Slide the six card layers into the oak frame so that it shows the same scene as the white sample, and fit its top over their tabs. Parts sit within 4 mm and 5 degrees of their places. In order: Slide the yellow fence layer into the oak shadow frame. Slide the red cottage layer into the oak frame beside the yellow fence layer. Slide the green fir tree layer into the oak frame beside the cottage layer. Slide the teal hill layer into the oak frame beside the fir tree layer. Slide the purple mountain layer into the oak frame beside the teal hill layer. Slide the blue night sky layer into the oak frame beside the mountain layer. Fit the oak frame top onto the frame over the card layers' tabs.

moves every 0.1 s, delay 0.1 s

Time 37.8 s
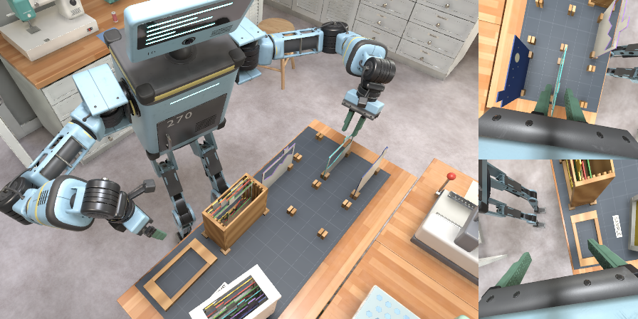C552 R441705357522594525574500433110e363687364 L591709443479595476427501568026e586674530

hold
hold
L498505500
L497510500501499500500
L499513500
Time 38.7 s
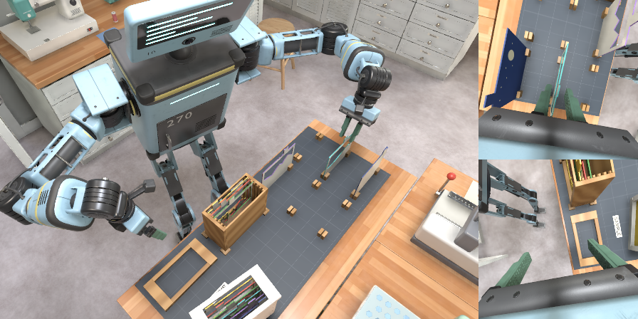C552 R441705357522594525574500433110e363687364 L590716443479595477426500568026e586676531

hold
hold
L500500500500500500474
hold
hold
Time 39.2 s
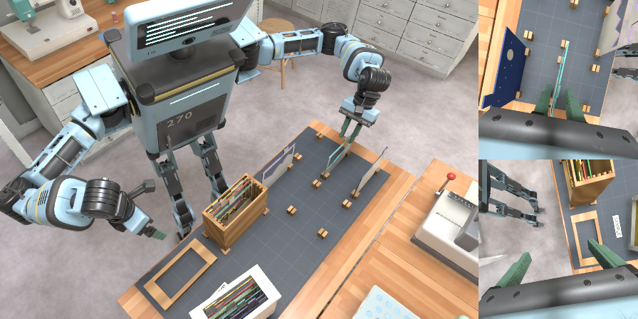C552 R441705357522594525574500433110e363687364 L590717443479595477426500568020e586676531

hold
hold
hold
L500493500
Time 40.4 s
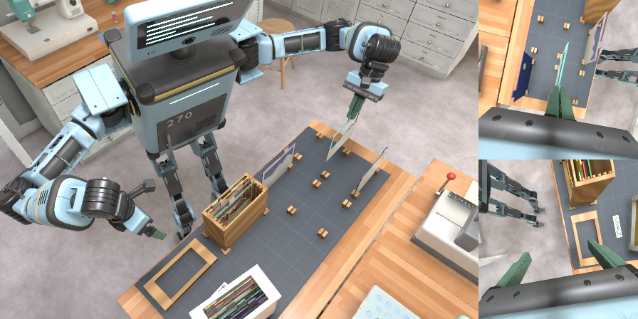C552 R441705357522594525574500433110e363687364 L586687440479595477426500567001e587669524

L463469475500501500500
L458478472e500485469
L456485470e498484467
L455492469e497488466
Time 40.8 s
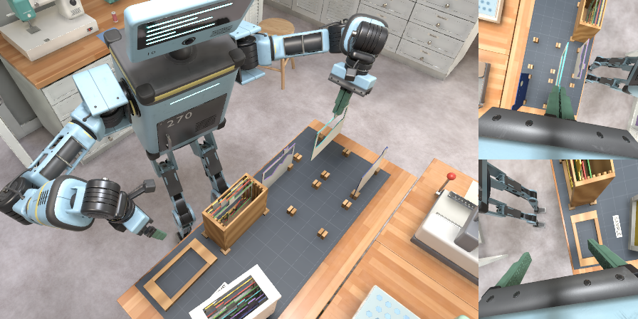C552 R441705357522594525574501433110e363688364 L569674429480595477427501568001e588662510

L454496468e495489464
L454500468e494492464
L453500469e491489463
L453502469
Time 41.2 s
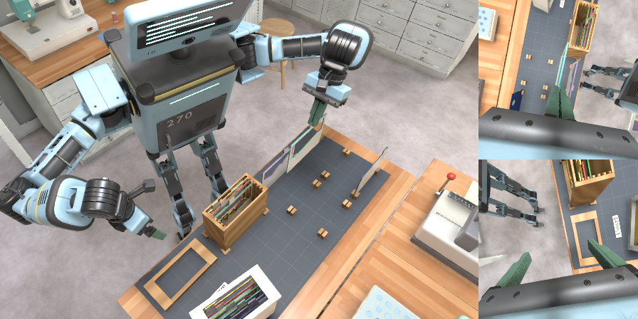C552 R441705357522594525574501433110e363687364 L549673415480595477427501568001e586657494

L454499468
L454501468
L454501468
L454501469
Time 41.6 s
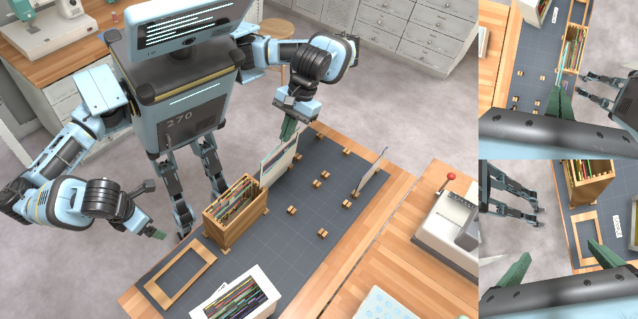C552 R441705357522594525574500433110e363688364 L529673402480595477427501568001e579653476

L455501469
L456501471
L460503473e473491470
L470509480
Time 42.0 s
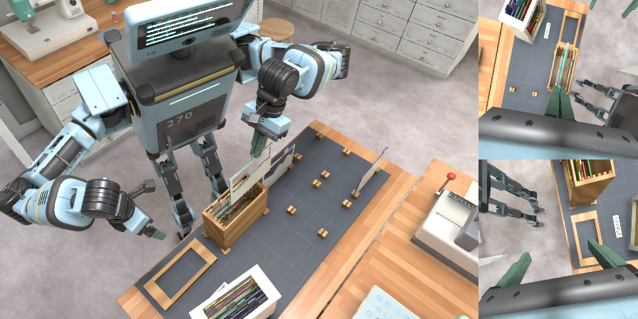C552 R441705357522594525574500433110e363688364 L509674389480595477427501568001e568649459

L481513487
L492513494
L498510498
L500507500
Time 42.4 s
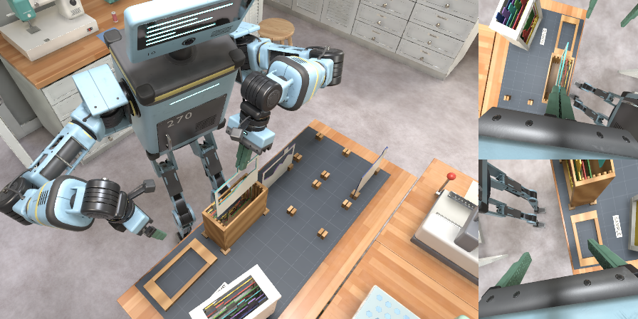C552 R441705357522594525574500433110e363688364 L502679384480595476427501568001e562649452

L500504500
L500502500
hold
L501501500
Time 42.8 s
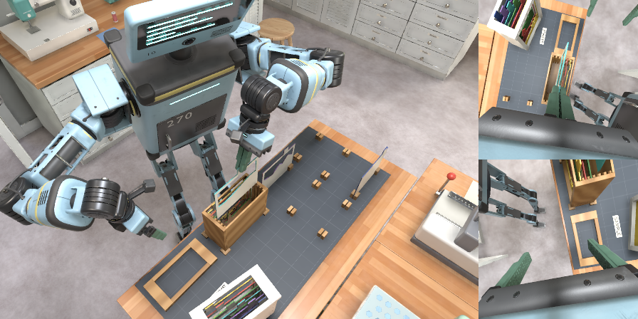C552 R441705357522594525574500433110e363688364 L502680384480595476427501568001e562650452

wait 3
L499501500
L499502499
L499504499
L499505499
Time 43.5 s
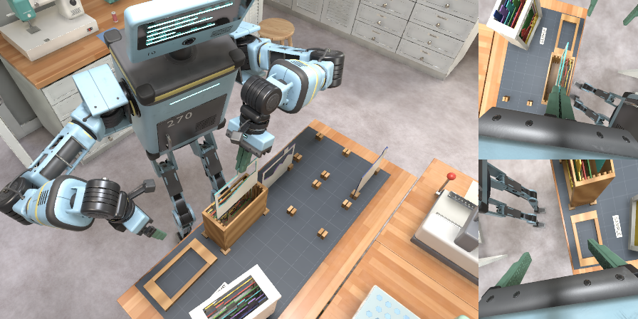C552 R441705357522594525574500433110e363688364 L502681384480595476427501568001e563651452

L500505500
L500505500
L500504500
hold
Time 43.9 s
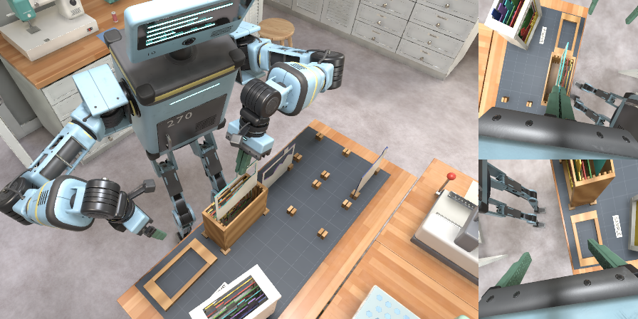C552 R441705357522594525574500433110e363688364 L502683383480595476427501568001e563652452

hold
hold
L500506501
L500515501
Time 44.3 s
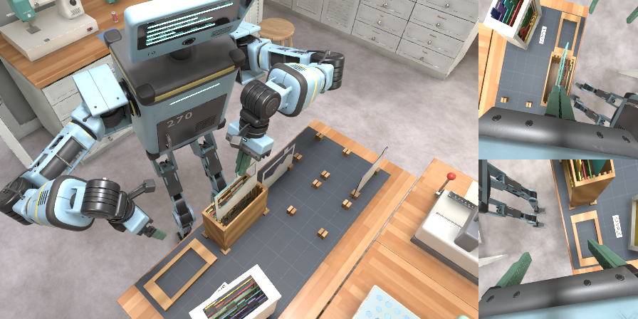C552 R441705357522594525574500433110e363688364 L502684383480595476427501568001e563652452

L500527500
L500535499
L500541499
L501542500
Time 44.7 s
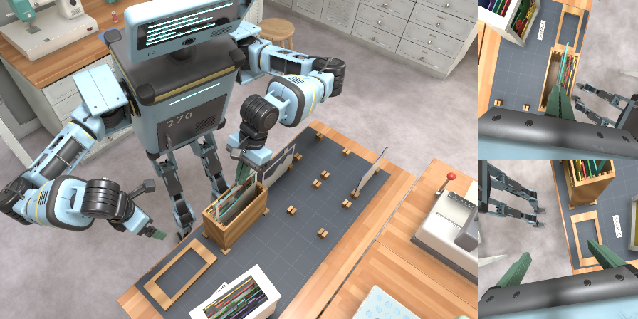C552 R441705357522594525574500433110e363688364 L502697384480595476427501568001e565658452

L501537500
L500529500
L500520500
L500513500
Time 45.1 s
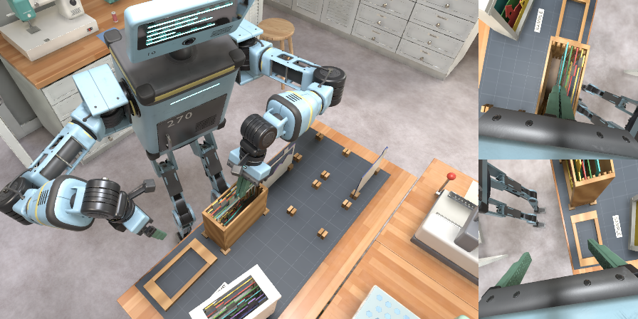C552 R441705357522594525574500433110e363688364 L502711384479595476427501568001e567666452

L500506500
L500503499500499500514
hold
L500501500500500500500
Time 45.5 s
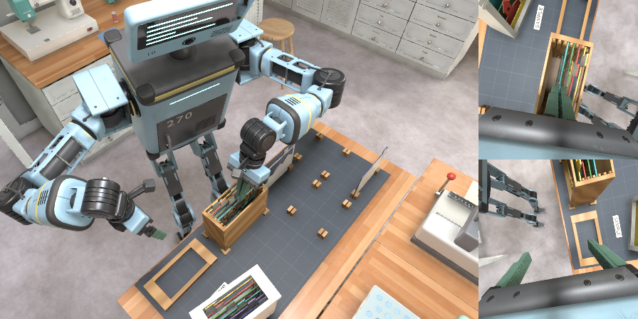C552 R441705357522594525574500433110e363688364 L502714384480595476426501568011e567668452

hold
hold
hold
hold
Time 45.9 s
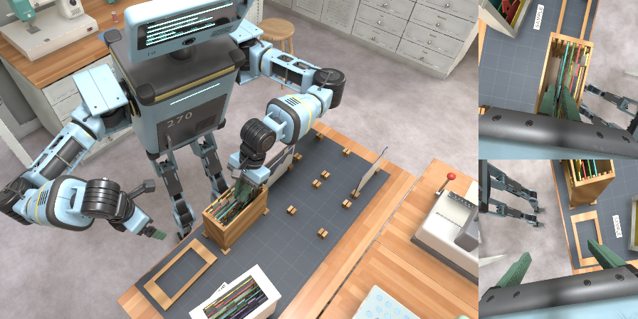C552 R441705357522594525574500433110e363688364 L502714384480595476426501568015e567668452

L502494501
L504487504
L511482514
L520481526500500500503e518488525
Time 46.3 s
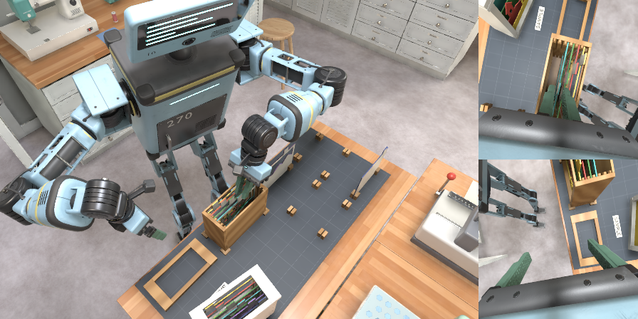C552 R441705357522594525574500433110e363688364 L503710385480595476426501568015e568667453

L528487535
L532495541
L534501543501500500500
L534501543501500499505
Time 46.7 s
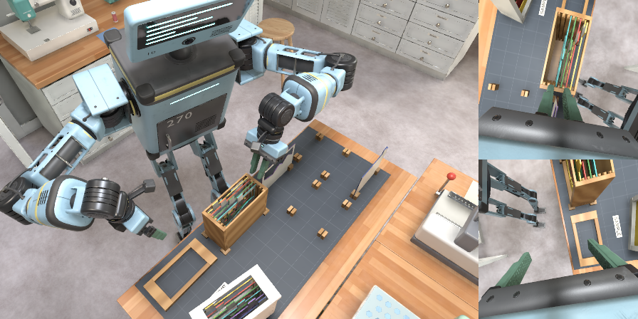C552 R441705357522594525574500433110e363688364 L515706401480595476426501568018e578665467

L534502543
L533502543e516504554
L532502541e512503555
L529501537501501500500
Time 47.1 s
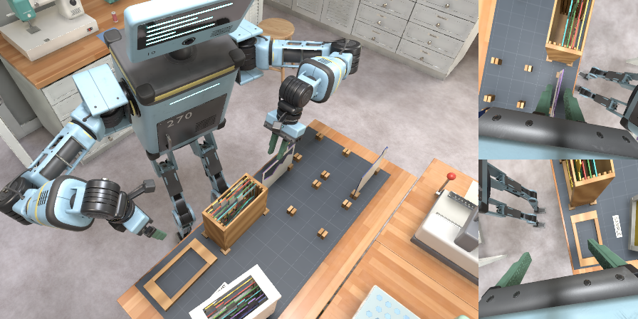C552 R441705357522594525574500433110e363688364 L530706419480595476426502568023e587667490

L523501530
L517502522501500500503
L510505512
L504508504
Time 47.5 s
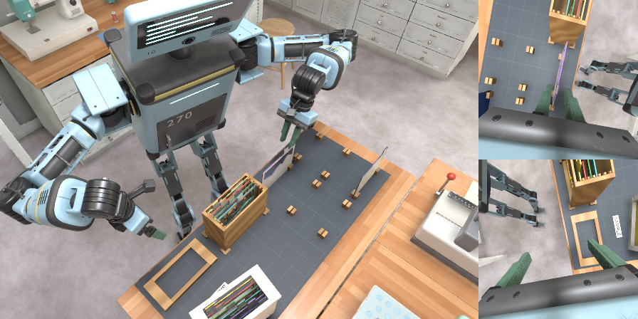C552 R441705357522594525574500433110e363687364 L539707431480595477427501568027e589669508

L500507500
L500504499
hold
hold
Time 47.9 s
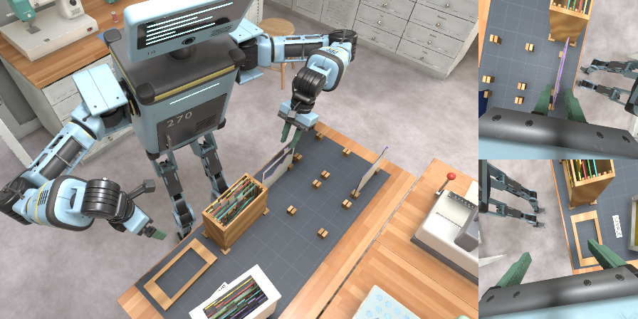C552 R441705357522594525574500433110e363687364 L540710431480595477427501568026e589670510

hold
L499505500501500500500
L498509500
L498513500
L500513500
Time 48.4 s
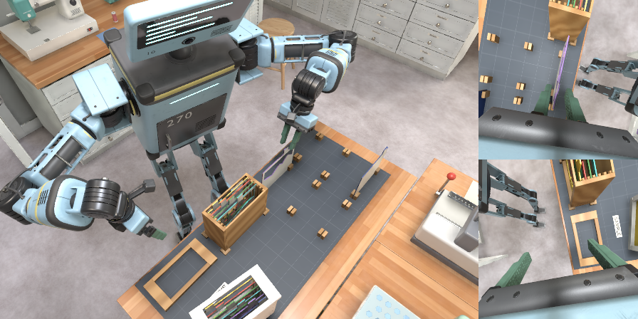C552 R441705357522594525574500433110e363687364 L539712431480595478427500568026e589671510

L500511500
L500508499
L500504500
hold
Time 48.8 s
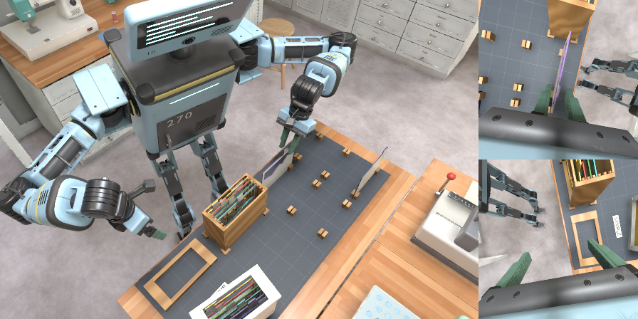C552 R441705357522594525574500433110e363687364 L539716431480595478427500568026e589673510

hold
L500500500500500500474
hold
hold
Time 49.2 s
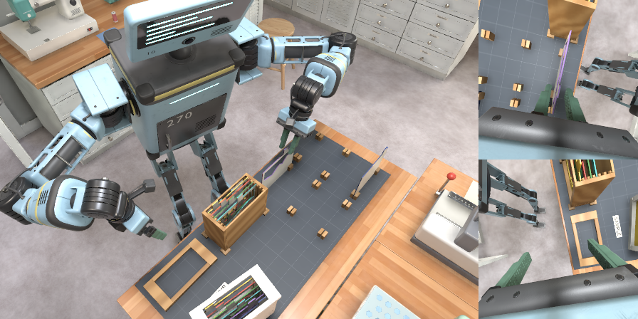C552 R441705357522594525574500433110e363687364 L539717431480595478427500568020e589673510

hold
hold
hold
L500494500
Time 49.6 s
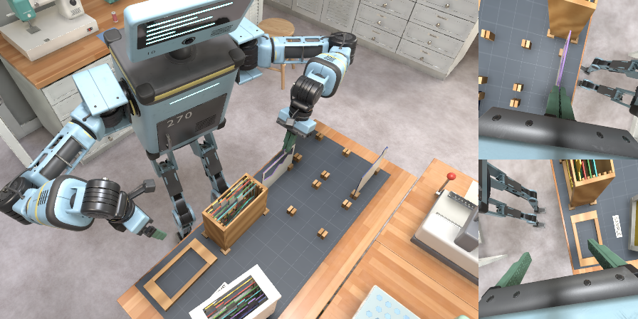C552 R441705357522594525574500433110e363687364 L539717431480595478427500568001e589673510

L500485500
L500474500
L500464500e499482497
L499454500
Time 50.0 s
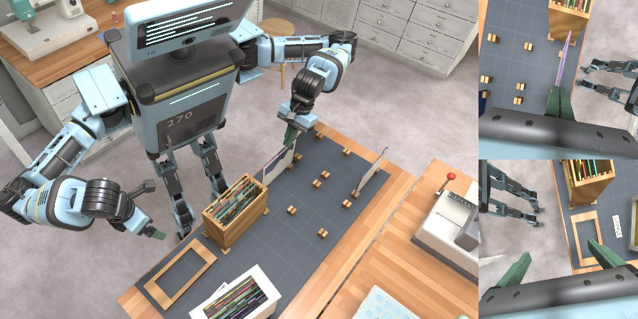C552 R441705357522594525574500433110e363687364 L539708431480595478427500568001e589671509

L499447500
L499445500
L497445498
L492449489e493473476
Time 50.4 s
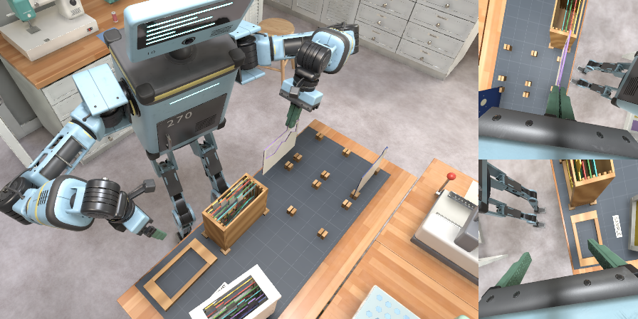C552 R441705357522594525574500433110e363687364 L539685431480595478427500568001e588662506

L485456478e490471467
L477471467e487476458
L471485458e484481452
L469495454e481486451
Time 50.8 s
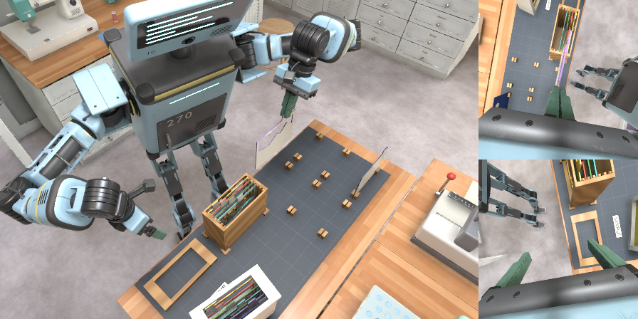C552 R441705357522594525574500433110e363687364 L531669420480596478427500568001e584650492

L469499454e479489454
L469502454e477492455
L470503454e474493457
L472507456
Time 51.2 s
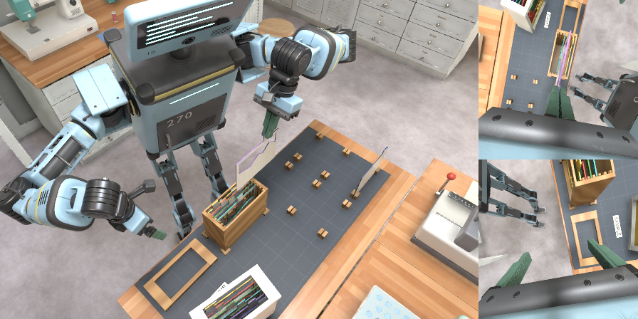C552 R441705357522594525574501433110e363687364 L518669400480596479427500568001e574645471

L475512462
L484520475
L492523487
L498518495
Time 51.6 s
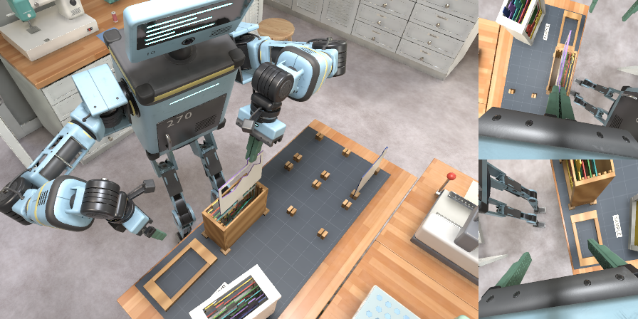C552 R441705357522594525574500433110e363687364 L508675386481596478427501568001e565645457

L500512499499500500500
L501508500
L501505500
L500502500
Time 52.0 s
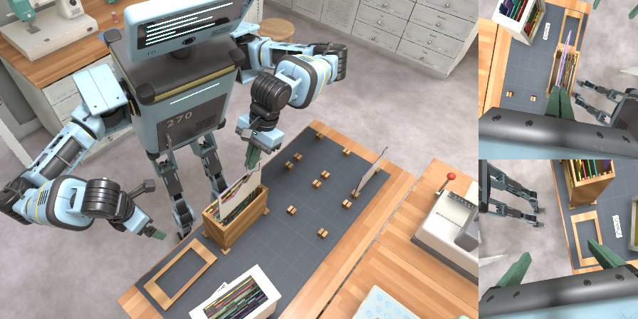C552 R441705357522594525574500433110e363687364 L508680386481595477427501568001e565648456

L500501500
hold
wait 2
L500501500
L499502500
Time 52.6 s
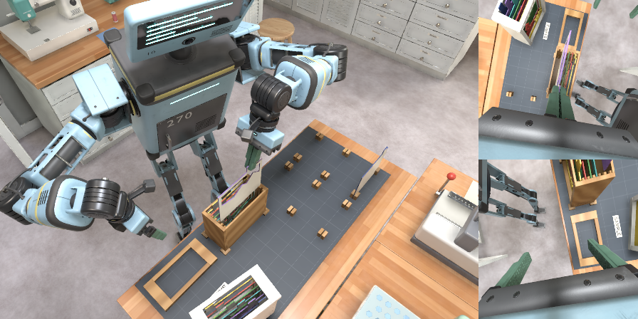C552 R441705357522594525574500433110e363687364 L508681386481595477427501568001e566649456

L499504500
L499505500
L500505500
L500505500
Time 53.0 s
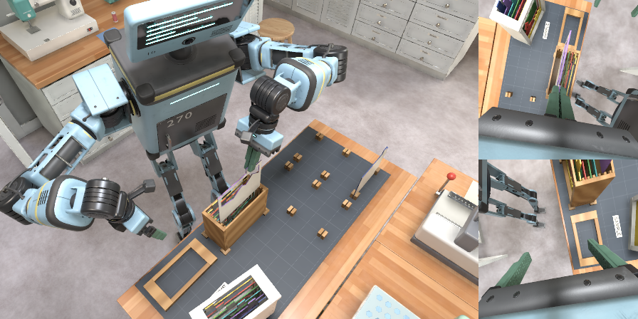C552 R441705357522594525574500433110e363687364 L508683386481595477427501568001e566649456

L500504500
hold
hold
hold
L499506500
